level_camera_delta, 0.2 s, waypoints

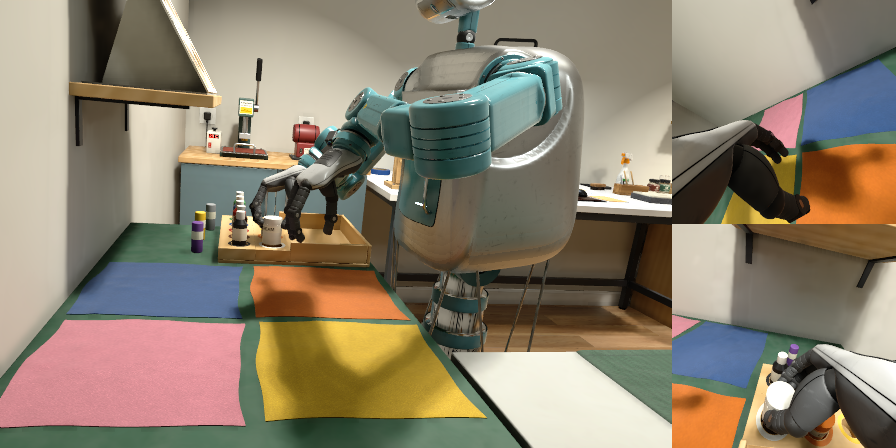R -111 249 1050, -5 87 -48, -99 1 12, 34, tips 15 21 124, 21 69 125, 4 70 125. L -20 201 820, 0 100 0, 67 0 74, 60, tips 15 -10 124, 21 -85 125, 4 -84 125. Base. Camera 1131, 2 22 97, 100 -9 0

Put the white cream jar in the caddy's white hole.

R500505500500500500485t501512497i500493499m500495498 L500500500500500500501t500500500i500500500m500500500
